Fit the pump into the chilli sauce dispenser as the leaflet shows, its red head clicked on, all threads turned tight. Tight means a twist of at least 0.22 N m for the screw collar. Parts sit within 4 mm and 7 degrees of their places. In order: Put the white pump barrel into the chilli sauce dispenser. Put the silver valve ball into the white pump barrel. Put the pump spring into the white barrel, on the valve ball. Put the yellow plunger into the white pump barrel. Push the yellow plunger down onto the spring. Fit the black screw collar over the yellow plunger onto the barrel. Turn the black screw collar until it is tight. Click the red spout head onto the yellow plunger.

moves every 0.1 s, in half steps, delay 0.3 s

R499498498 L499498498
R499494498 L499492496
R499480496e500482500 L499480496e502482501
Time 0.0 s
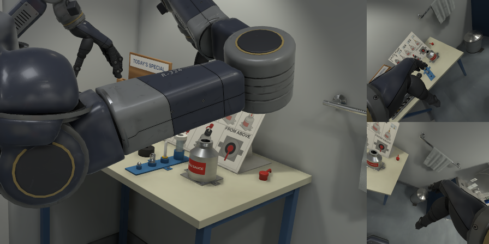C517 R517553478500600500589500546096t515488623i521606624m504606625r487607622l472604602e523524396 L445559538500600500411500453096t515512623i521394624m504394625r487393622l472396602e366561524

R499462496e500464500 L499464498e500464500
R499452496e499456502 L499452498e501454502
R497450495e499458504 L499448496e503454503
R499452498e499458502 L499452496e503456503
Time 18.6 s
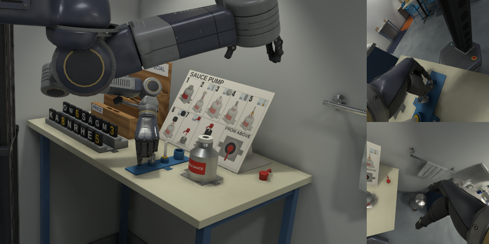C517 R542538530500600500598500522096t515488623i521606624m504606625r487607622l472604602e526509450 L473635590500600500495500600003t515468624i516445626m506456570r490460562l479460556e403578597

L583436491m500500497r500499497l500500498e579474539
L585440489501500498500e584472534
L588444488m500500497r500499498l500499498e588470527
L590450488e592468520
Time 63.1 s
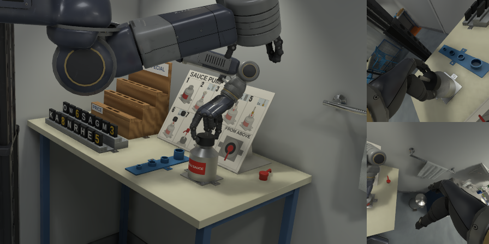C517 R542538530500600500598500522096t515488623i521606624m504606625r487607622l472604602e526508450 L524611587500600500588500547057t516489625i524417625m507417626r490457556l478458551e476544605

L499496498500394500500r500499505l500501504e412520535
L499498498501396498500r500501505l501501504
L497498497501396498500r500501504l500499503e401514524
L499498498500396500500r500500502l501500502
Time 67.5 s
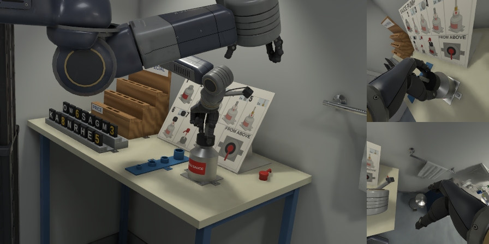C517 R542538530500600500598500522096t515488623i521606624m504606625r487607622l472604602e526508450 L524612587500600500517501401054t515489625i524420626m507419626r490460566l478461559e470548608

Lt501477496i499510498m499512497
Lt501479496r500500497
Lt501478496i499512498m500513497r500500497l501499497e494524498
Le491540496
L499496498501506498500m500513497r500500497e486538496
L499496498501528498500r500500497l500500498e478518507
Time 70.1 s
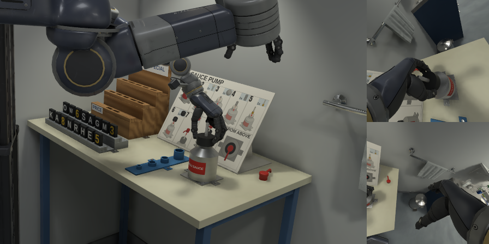C517 R542537531500600500598500522096t515488623i521606624m504606625r487607622l472604602e526509450 L523612587500600500411500546050t516486624i524421625m506420625r490458556l478458551e432532619

L498498499500600500500e590516486
L498498499500600500500
L499498498502590499500e595496477
L499498498502576499500
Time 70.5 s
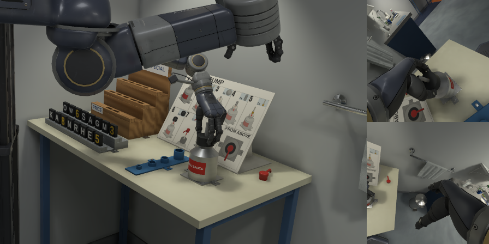C517 R542538530500600500598500522096t515488623i521606624m504606625r487607622l472604602e526508449 L523612587500600499465500593050t516486624i524422625m506420625r490458556l478458551e445545617

L499498498502558501500
L499498498502546501500e551490480
L499498498502540501500
L501498498502538501500
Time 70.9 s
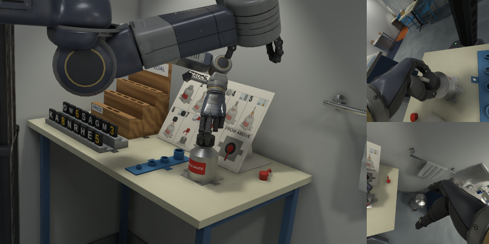C517 R542538530500600500598500522096t515488623i521606624m504606625r487607622l472604602e526509450 L523612587500600499521501598050t516487624i524422625m506421625r490458556l478458551e458545614

L501496498502538501500
L499496498502538499500
L499498498502538499500
L500498500502538501500t497477496m501511498e534488480
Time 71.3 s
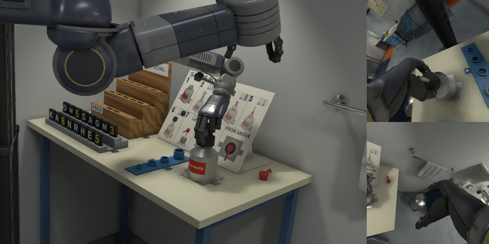C517 R542538530500600500598500522096t515488623i521606624m504606625r487607622l472604602e526508450 L523612587499600498554502584050t516487624i524422625m506421625r490458556l478458551e469544610

L500496500502530501500
L498498499502518499500t494477496
L498498499502514499500
L498498499500496500500t491478496i499512498
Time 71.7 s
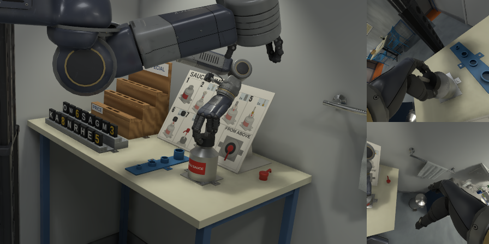C517 R542538530500600500598500522096t515488623i521606624m504606625r487607622l472604602e526508450 L523612587500600499573501568050t519487624i523422626m506421625r490458556l478458551e473542607

hold
L499498498
hold
Lt492478495i500512498
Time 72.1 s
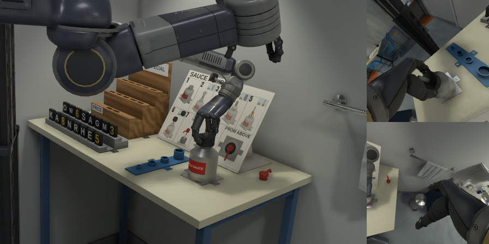C517 R542537530500600500598500522096t515488623i521606624m504606625r487607622l472604602e526508450 L523612587500600499577501564050t519486624i523421626m506421626r490458556l478458551e474542607

L499498498500506500500
L499498498500510500500
L499498498500514500500
L499498498500516500500t490478495m501511497
L499498498500500500500
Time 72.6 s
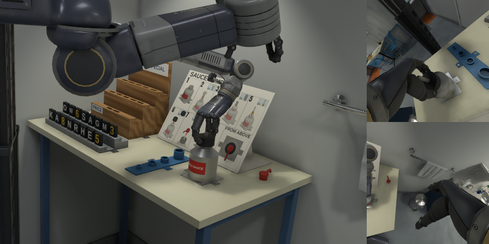C517 R542537530500600500598500522096t515488623i521606624m504606625r487607622l472604602e526508450 L523612587500600499576501565050t518486624i523421625m506421626r490458556l478458551e474542607

hold
hold
hold
hold
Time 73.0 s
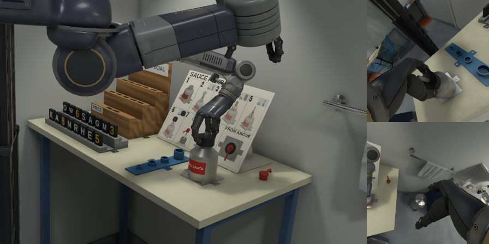C517 R542538530500600500598500522096t515488623i521606624m504606625r487607622l472604602e526508450 L523612587499600498578501563050t517486624i523421625m506421626r490458556l478458551e474543607

Lt494481497i500510499m501510498
L499496498t495491499i500505500m501505499
Lt500501500i500499500m500499500
L499492498500500500500t500502500i500498500m500498500
L499476498500490500500t499503500i500497500m500497500
L501456498502478501500t499503500i500497500m500497500
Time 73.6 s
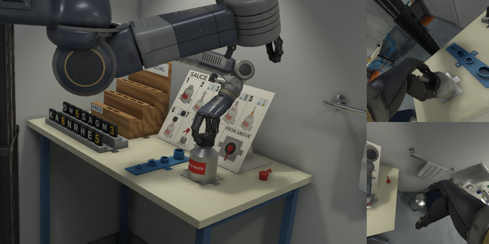C517 R542538530500600500598500522096t515488623i521606624m504606625r487607622l472604602e526508450 L523612587500600498578501563051t518487624i523421626m506421626r490458556l478458551e474543607

L515444500502462501500t499508500i500491500m500492500r500502502l500501501e490478508
L533446500500448500500t499507500i500493500r500502506l500502505e501478502
L553470503500440500500t498505500r500500505l500502504
L565496503501438498500r500501504l501501506
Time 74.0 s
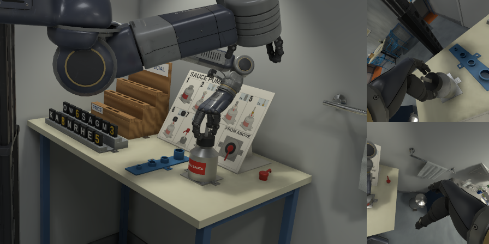C517 R542538530500600500598500522096t515488623i521606624m504606625r487607622l472604602e526508450 L524607587500600499572501569057t517490624i523418626m506417626r490458556l478458551e472541608

L565514503501438498500t499500500r500500502
L559524503500438500500r500500502l501500504e511516490
L555528502500438500500r500500502l500500502
L553532503502438499500r500500502
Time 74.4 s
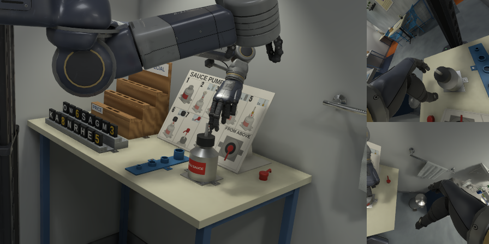C517 R542537530500600500598500522096t515488623i521606624m504606625r487607622l472604602e526509450 L535600588500600499536501593071t516496624i524411626m506411626r490459561l478460555e473539608

L551534503502438499500r500500502l500500501
L549536501502436499500r500500502e496522501
L549538501502436499500e496514501
L549542502501438498500
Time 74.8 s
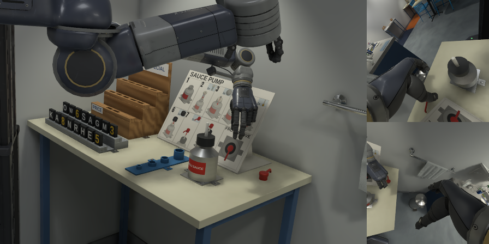C517 R542537530500600500598500522096t515488623i521606624m504606625r487607622l472604602e526509450 L550608590500600499483500599070t515496624i523411626m506410626r490459564l478461559e474545606

L551544503501438498500
L551548501502438501500
L553554502502438501500e520514480
L551558501502442499500
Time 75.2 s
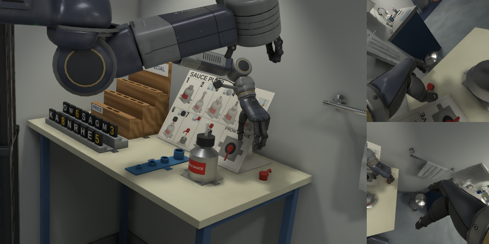C517 R542538530500600500598500522096t515488623i521606624m504606625r487607622l472604602e526508450 L560615591500600500444500583070t515496624i523411626m506410626r490459566l478461560e473548606

L537552501502456499500
L523542500502472499500
L509528498501486498500
L501516498
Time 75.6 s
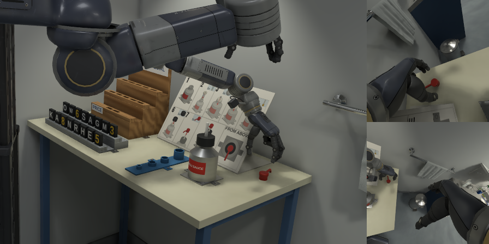C517 R542538530500600500598500522096t515488623i521606624m504606625r487607622l472604602e526508450 L572627592499600499412499548070t515496624i523411626m506410626r490459566l478461560e477551603

hold
hold
L497498497502500501500
hold
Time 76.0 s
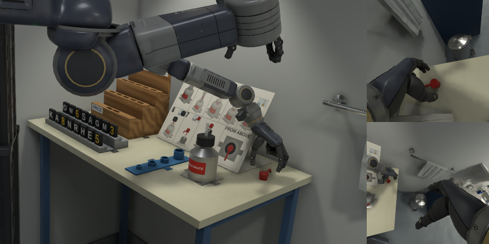C517 R542538530500600500598500522096t515488623i521606624m504606625r487607622l472604602e526508450 L575634593499600499407500536070t515496624i523411626m506410626r490459566l478461560e479555600

hold
hold
hold
L497496497
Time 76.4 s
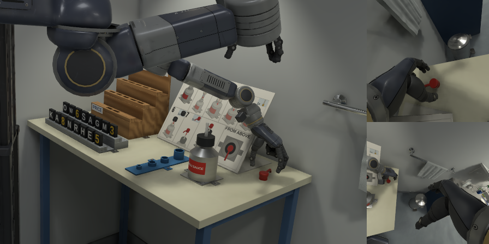C517 R542538530500600500598500522096t515488623i521606624m504606625r487607622l472604602e526508450 L575634593499600500407499536070t515496624i523411626m506410626r490459566l478461560e479555600

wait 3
L499502498t500495500i500504500m500505500
L499506498
L497508497t500495500i500504500
L497510497t500495500i500504500m500505500
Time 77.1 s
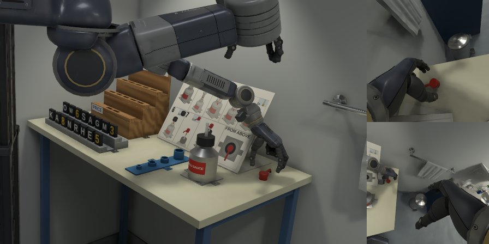C517 R542538530500600500598500522096t515488623i521606624m504606625r487607622l472604602e526508450 L575634593499600500407499536070t515496624i523411626m506410626r490459566l478461560e479555600

L499510498501500498500t500496500i500504500m500505500
L499508498t500496500i500504500m500506500
L499508498500498500500t500496500i500505500m500506500
L499508498t500496500i500505500m500506500
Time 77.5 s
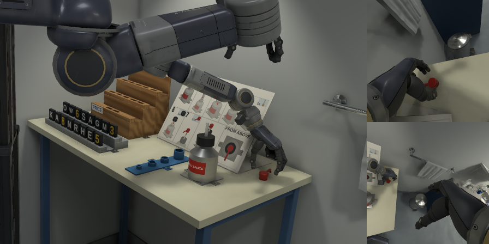C517 R542538530500600500598500522096t515488623i521606624m504606625r487607622l472604602e526508450 L575637593499600500407499536058t515490624i523416626m506417626r490459566l478461560e480556599

L497506497t499496500i500505500m500506500
L497504497t499496500i500506500m500506500
L497502497t500496500i500506500m500506500
L497502497t500496500i500506500m500506500
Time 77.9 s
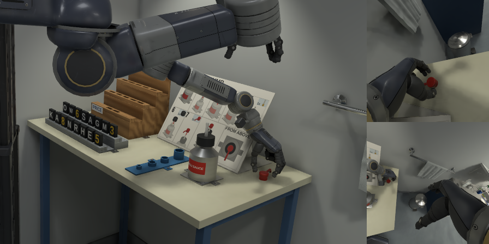C517 R542538530500600500598500522096t515488623i521606624m504606625r487607622l472604602e526508450 L575639593500600500406500535046t515485624i523423626m506425626r490459566l479461560e480558598

Lt500496500i500506500m500506500
Lt500496500i500506500m500506500
L499496498t500495500i500506500m500506500
Lt500495500i500506500m500506500
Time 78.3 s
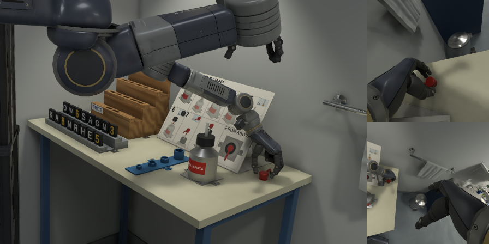C517 R542538530500600500598500522096t515488623i521606624m504606625r487607622l472604602e526508450 L575640593500600500406500535034t515480624i523430626m506432626r490459566l478461560e480559598

Lt500499500i500506500m500502499
Li500506500
Lt500492499i500503499m500505498
Lt502479495i499507497m500510496r500500498l500500498
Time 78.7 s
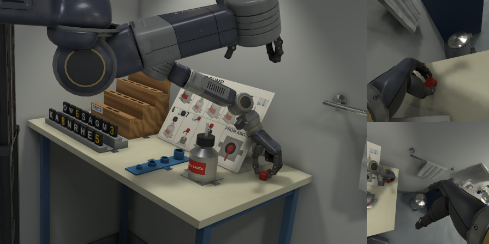C517 R542538530500600500598500522096t515488623i521606624m504606625r487607622l472604602e526508450 L575640593500600500406500535026t515478625i524436626m506437627r490459566l478461560e480559598

Lt502473492i498509496m499512495r500500497l501500497
Lt502475493i498510496m499512495
Li498512496m499513495r500500497l501499497e496522493
Lt502476493r500500497e492534490
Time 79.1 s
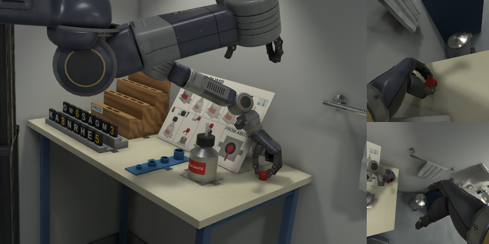C517 R542538530500600500598500522096t515488623i521606624m504606625r487607622l472604602e526508450 L575640593500600500406500535024t515477625i524438626m506438626r490459565l478461559e480559598

Lt502475492m500513494l500500498e493534486
Lt502474492i498512496m500514494r500500497l500500498e496530484
Li498513496l500500498e498530483
Lt502473492r500499497l500499498e498528483
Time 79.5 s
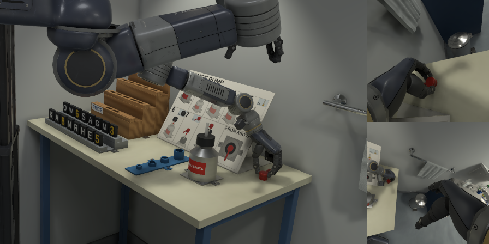C517 R542538530500600500598500522096t515488623i521606624m504606625r487607622l472604602e526509450 L575640593500600500406500535023t515476624i524438625m506438626r490459561l479460555e479563597

Lt502472491l500499498e499528479
Li498513495m499515493l500499498e502526478
Lt503471490r499499499e502524478
Lt503470490i497514495r499499499e504524476
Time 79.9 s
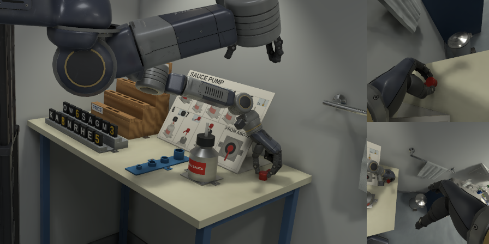C517 R542537530500600500598500522096t515488623i521606624m504606625r487607622l472604602e526508450 L575640593500600500406500535022t515476625i524438626m506438626r490459558l479459553e477571593

Le505522474
Le507520473
Lt503469489i498515494m499516492r500499499e508518471
Le510516471
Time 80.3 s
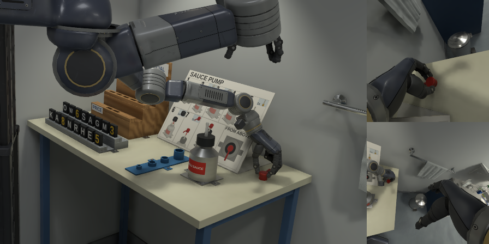C517 R542538530500600500598500522096t515488623i521606624m504606625r487607622l472604602e526509450 L575640593500600500406500535022t515476625i524438625m506439626r490458557l478459551e477575590

Lt503468488m500517492e510512471
Li497515494e511510472
Le512510470
Le514508471
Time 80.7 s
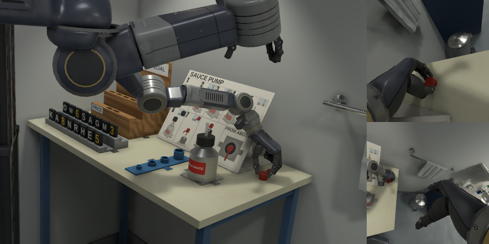C517 R542537530500600500598500522096t515488623i521606624m504606625r487607622l472604602e526508450 L575640593500600500406500535022t515476624i525439625m505439625r490457556l478459551e478581583

Le514506471
Le516502471
Le515500473
Le515500473
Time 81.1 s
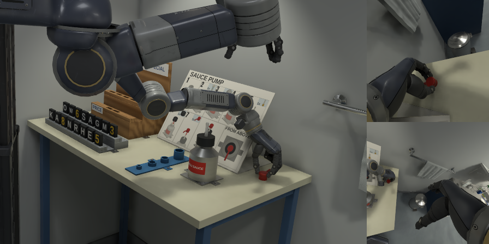C517 R542538530500600500598500522096t515488623i521606624m504606625r487607622l472604602e526508450 L575640593500600500406500535022t515476624i524439625m507439626r490457556l478459551e480583578

Le518498472
Le518494472
Le519492474
Le519490476
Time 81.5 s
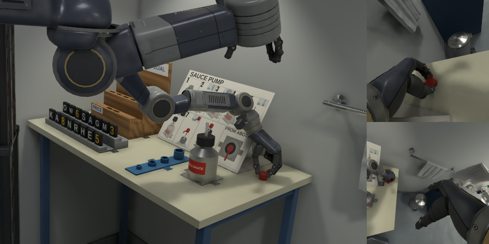C517 R542538530500600500598500522096t515488623i521606624m504606625r487607622l472604602e526509450 L575640593500600500406500535022t515476624i524439625m507439626r490457556l478459551e483585570

Le519488476
L499494498t504467489e519488476
L499474498500492500500e508498477
L496448499501482498500e498510475
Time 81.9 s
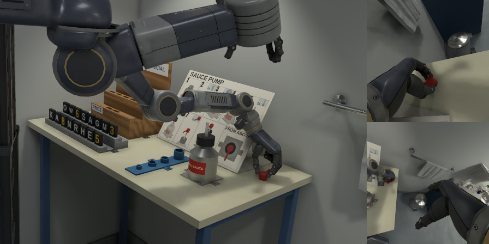C517 R542537530500600500598500522096t515488623i521606624m504606625r487607622l472604602e526508450 L575640593500600500406500535022t515476624i524439625m507439626r490457556l478459551e486584565

L492422498502466501500
L488406497500450500500
L485402496500444500500
L481406495500442500500
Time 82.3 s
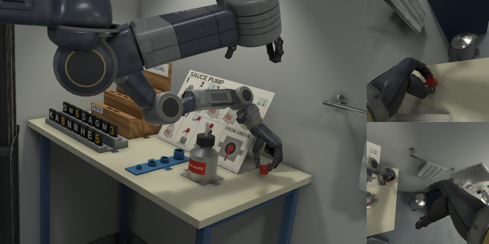C517 R542538530500600500598500522096t515488623i521606624m504606625r487607622l472604602e526508450 L575632593500600500403500525022t516476625i524439625m507439626r490457556l478459551e487584559

L478412496500440500500
L476418496499440502500
L474422495499440502500
L472424497500442500500t504467488
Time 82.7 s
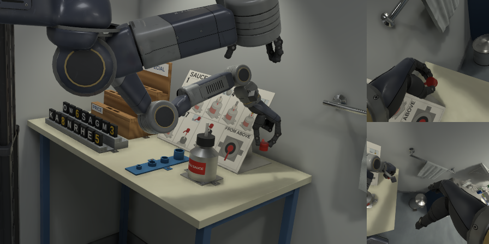C517 R542537530500600500598500522096t515488623i521606624m504606625r487607622l472604602e526508450 L570609592501600500403501477022t516476625i524439625m507439626r490457556l478459551e485589549

L470428496500442500500
L468430496501440502500
L466432495501440502500
L464434495499442502500
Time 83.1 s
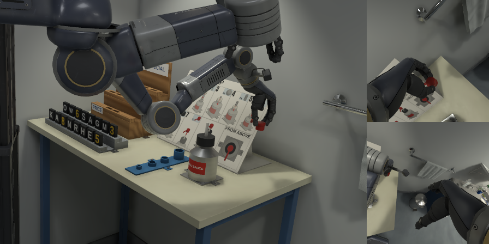C517 R542538530500600500598500522096t515488623i521606624m504606625r487607622l472604602e526508450 L565595592501600500419501441022t516476625i524439625m507439626r490457556l478459551e487587545

L460436494499442502500
L458438495501440502500e529458483
L453440496501440502500e529452466
L450444495499442502500e529444454
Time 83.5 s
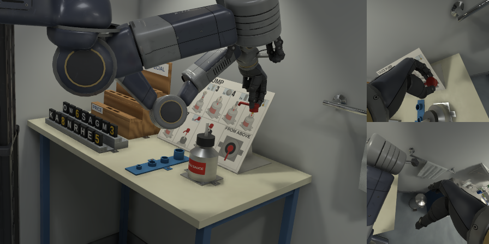C517 R542538530500600500598500522096t515488623i521606624m504606625r487607622l472604602e526508450 L558580591501600500454500411022t516476625i524439625m507439626r490457556l478459551e492581541

L444448494499442502500e524442448
L438454492499440502500e519444451
L432466492499440502500e512452454
L425484493501442502500e504462453
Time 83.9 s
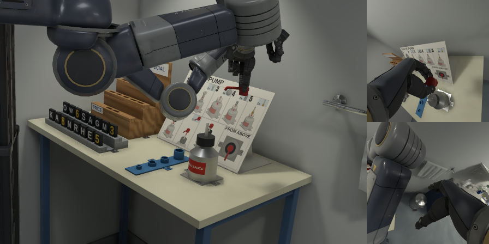C517 R542537530500600500598500522096t515488623i521606624m504606625r487607622l472604602e526508450 L545567590501600500504500400022t516476625i524439625m507439626r490457556l478459551e499569531

L430518492501442502500e493480455
L439550495499442502500e488488458
L455574497499442504500e490490466
L472586497499446504500e494488476
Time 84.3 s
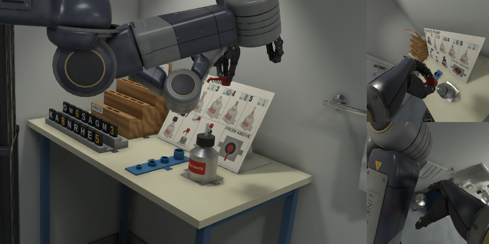C517 R542537530500600500598500522096t515488623i521606624m504606625r487607622l472604602e526508450 L530565588501600500548500412022t516476625i524439625m507439626r490457556l478459551e499562520

L486576498499460502500e500486485
L494556498500472500500e502488494
L499534498500484500500e502490499
L498518499500492500500e502490499
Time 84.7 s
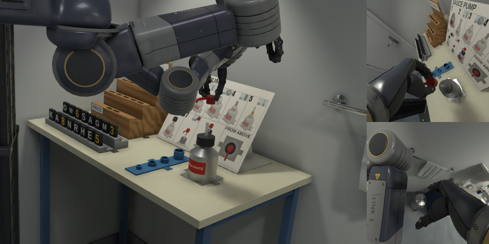C517 R542538530500600500598500522096t515488623i521606624m504606625r487607622l472604602e526509450 L523582588500600500578500438022t516476625i524439625m507439626r490457556l478459551e498559514

L498508499e503488497
L498504499e503488497
Le502492499
hold
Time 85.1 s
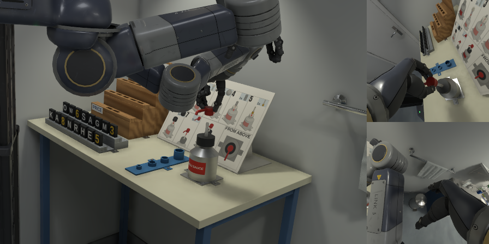C517 R542538530500600500598500522096t515488623i521606624m504606625r487607622l472604602e526508450 L523587587500600500583500444022t516476625i524439625m507439626r490457556l478459551e498557513

hold
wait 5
L496510499500502500500e499500498
L494522498498504499500e498496493
L496524499t504467488i497514495m498518491e499496496
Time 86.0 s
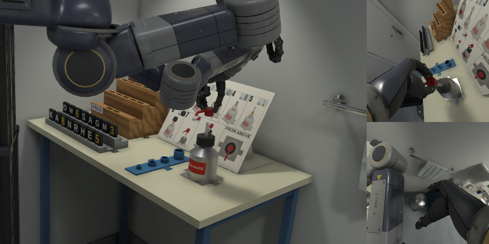C517 R542537530500600500598500522096t515488623i521606624m504606625r487607622l472604602e526508450 L523588587500600500583500444022t516476625i524439625m507439626r490457556l478459551e498556512

L499518498e501496498
L498514499
L498512499
L498512499
